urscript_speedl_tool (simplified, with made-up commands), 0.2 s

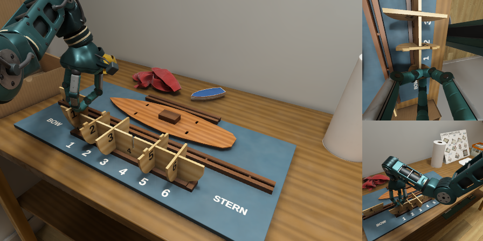R -247 340 551, -20 95 -25, -84 -29 -46, 1, tips 0 -7 150, 6 3 151, -11 6 152. Camera 452, 2 56 82, 100 -3 0

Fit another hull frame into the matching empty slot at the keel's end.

speedl(in_tool([-0.007, -0.014, 0.042, 0.00, 0.00, 0.00]), a=5)
rq_move(214)
set_thumb([0.000, 0.000, 0.000])
set_index([0.000, 0.000, 0.000])
set_middle([0.000, 0.000, 0.000])
